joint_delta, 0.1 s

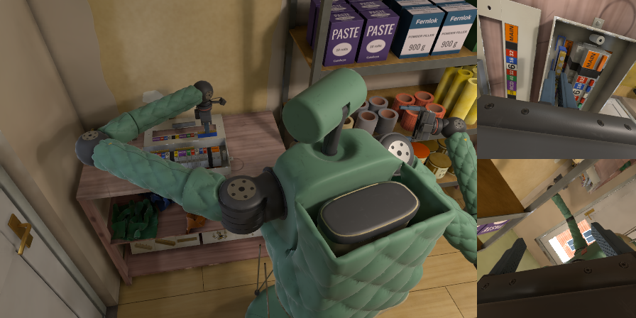R joints -48 29 68 134 -30 76 -132, 282 -518 271, 50 86 5, -31 23 -92, 110. L joints 90 45 -94 112 88 -86 -36, 711 150 130, 0 0 -100, -97 23 0, 7. Torso joints 693. Base. Camera -461 455 1139, 66 -26 -71, -38 -92 -2

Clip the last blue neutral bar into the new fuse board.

R500500500501500499500500 L499497501503497500501493 B500500500
